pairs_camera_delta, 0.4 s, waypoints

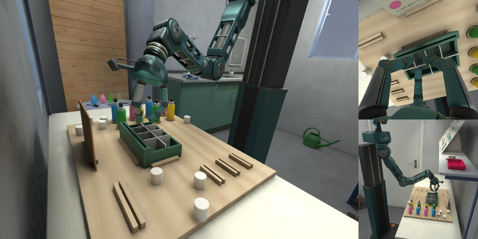R -100 -10 465, -21 94 27, 25 -22 94, 25, tips 0 -21 152, 18 10 153, -19 11 153. Base. Camera 1158, 8 -93 -35

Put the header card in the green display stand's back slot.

position x=-141 y=-45 z=-47 rotation rx=+3.7 ry=-18.8 rz=-6.8 grip=-1 thumb thumb_x=+0 thumb_y=+1 thumb_z=+0 index index_x=+0 index_y=+0 index_z=+1 middle middle_x=+1 middle_y=-1 middle_z=+0 | base forward=+0 left=+0 turn_left=+0.0
